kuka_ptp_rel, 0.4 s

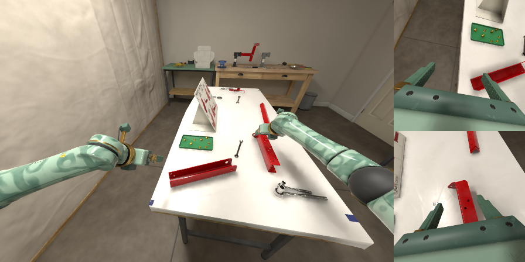R joints 77 34 -62 54 62 -63 -131, 760 -375 101, 65 -13 -75, -18 -98 1, 80. L joints 72 54 -68 125 67 -88 -96, 543 199 150, 66 -14 -74, -20 -98 1, 110. Torso joints 278. Base. Head 0 35. Camera 179 0 531, 82 0 -57, 0 -100 0

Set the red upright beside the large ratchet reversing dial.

R: PTP_REL {A1 -3.51, A2 5.84, A3 0.26, A4 9.26, A5 -0.16, A6 -0.02, A7 2.04}
